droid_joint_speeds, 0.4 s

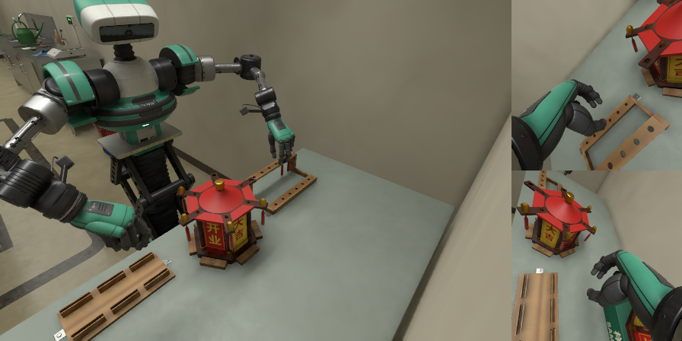R joints 58 56 -38 78 93 -81 -43, 543 -322 237, -1 2 -100, 56 83 1, 28, tips 15 25 124, 24 68 125, 6 68 125, -10 40 66, -21 40 60. L joints 84 71 -88 113 65 -52 35, 506 245 186, 2 -1 -100, -97 26 -2, 31, tips 14 -24 125, 24 -69 125, 6 -70 125, -10 -40 66, -22 -39 59. Torso joints 350. Base. Camera 1020 -428 689, -57 61 -55, 74 68 -1

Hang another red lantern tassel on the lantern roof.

[0.00, 0.00, 0.00, 0.00, 0.00, 0.00, 0.00, 0.70, 0.000, 0.000, 0.000, 0.000, 0.000, 0.000, 0.000, 0.000, 0.000, 0.000, 0.000, 0.000, 0.000, 0.000, 0.000, -0.19, 0.63, -0.02, 0.14, 0.24, 0.33, -0.53, 0.68, 0.000, 0.000, 0.000, 0.000, 0.000, 0.000, 0.000, 0.000, 0.000, 0.000, 0.000, 0.000, 0.000, 0.000, 0.000, 0.001, 0.000, 0.000, 0.000]
